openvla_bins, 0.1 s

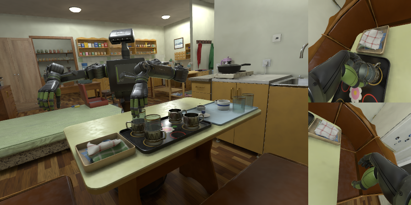R -494 22 806, 8 99 9, 12 8 -99, 60, tips 15 10 125, 21 84 125, 4 85 126, -12 84 122, -28 87 109. L -76 47 764, 8 97 24, 16 -25 95, 60, tips 15 -7 125, 24 -81 126, 6 -82 125, -10 -43 56, -22 -42 51. Base. Camera 328, -7 -97 -23

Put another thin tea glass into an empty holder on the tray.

128 128 128 128 128 128 159 128 128 128 128 128 128 128 128 128 128 128 128 128 128 128 128 129 128 128 128 128 121 128 128 128 128 128 128 128 128 128 128 128 128 128 128 128 128 128 128
